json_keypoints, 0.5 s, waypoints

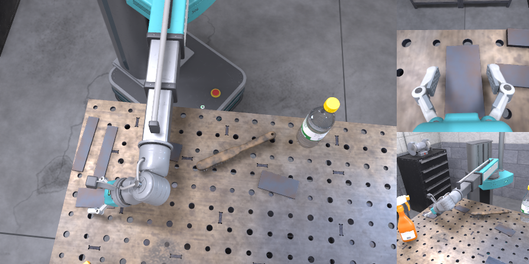R 356 -674 20, -65 -51 -56, -62 79 0, 60. Camera 694 -658 956, -25 29 -92, 76 65 0
{"arm": {"points": [434.1, -612.9, 87.7, 380.5, -705.5, 20.1, 331.5, -642.6, 20.0]}}

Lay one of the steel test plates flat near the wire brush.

{"arm": {"points": [425.6, -619.1, 84.5, 367.1, -699.3, 11.7, 333.5, -656.0, 11.7]}}
